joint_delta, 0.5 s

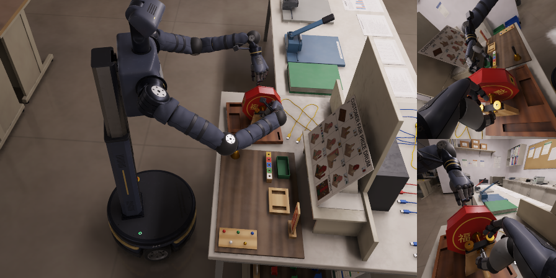R joints 61 29 -70 65 118 -48 -22, 615 -40 192, -30 55 -78, 75 64 16, 51, tips 15 14 124, 24 80 125, 7 80 125, -10 40 66, -21 39 59. L joints 55 26 -36 71 77 -87 -53, 612 155 225, -1 0 -100, -19 98 0, 17, tips 15 -24 124, 15 -69 125, 6 -44 74, -10 -40 65, -21 -39 59. Torso joints 756. Base. Camera 45 -1425 1535, 14 67 -73, 98 -18 2

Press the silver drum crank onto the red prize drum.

R506484517504458467327499t500500500i500500500m500500500r500500500l500500500 L500500500501500500500499t500500500i500501500m500500500r500500499l501500499 B500500500
